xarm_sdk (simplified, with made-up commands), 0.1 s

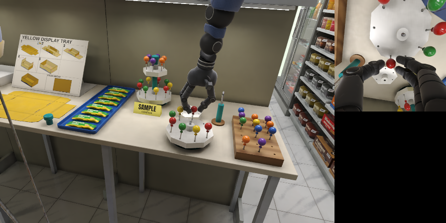R 376 -713 72, 14 6 -99, 7 99 7, 28, tips 0 -26 176, 15 24 178, -15 25 178. Base. Camera -384 -432 464, 87 -19 -46, -19 -98 5
arm.set_servo_cartesian([375.8, -712.9, 71.8, 175.7, 7.7, 175.5])
arm.set_gripper_position(154)
arm.move_thumb(0.0, -25.6, 176.2)
arm.move_index(15.2, 24.1, 177.8)
arm.move_middle(-15.2, 24.8, 178.1)
base.move(0.0, 0.0, 0.0)

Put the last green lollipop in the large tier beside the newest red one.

arm.set_servo_cartesian([374.1, -713.9, 95.2, 175.7, 7.7, 175.5])
arm.set_gripper_position(159)
arm.move_index(15.2, 23.7, 177.8)
arm.move_middle(-15.2, 24.9, 178.1)
base.move(0.1, 0.0, 0.0)
